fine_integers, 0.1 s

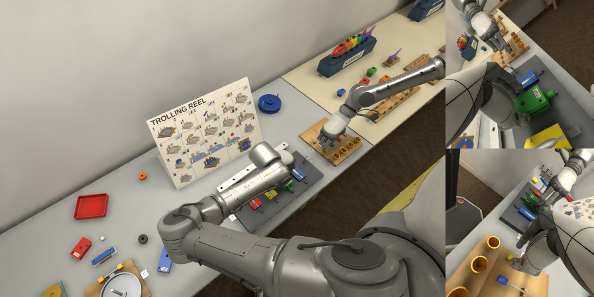R 423 -313 56, 0 0 -100, -1 100 0, 11, tips 15 31 134, 17 70 135, 7 47 80, -11 43 71. L 438 -64 58, 0 0 -100, -2 100 0, 34, tips 14 -24 134, 26 -75 135, 7 -75 135, -12 -47 60. Base. Camera 157 421 952, 47 -35 -81, -60 -80 -1
42277,-31269,5581,139,-31394,-50,1123,1537,3118,13409,1663,7013,13549,692,4710,8012,-1060,4333,7125,43798,-6431,5784,316,-31402,25,3442,1423,-2415,13400,2590,-7456,13515,666,-7498,13492,-1152,-4669,6025,0,0,0

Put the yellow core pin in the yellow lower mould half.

42287,-31339,5175,137,-31397,-37,1115,1505,3131,13407,1623,6975,13542,674,4737,7999,-1059,4333,7135,43802,-6465,5716,316,-31402,25,1952,1124,-4965,12650,2478,-6369,13221,666,-6248,13042,-1105,-4616,6063,-1,-15,-1
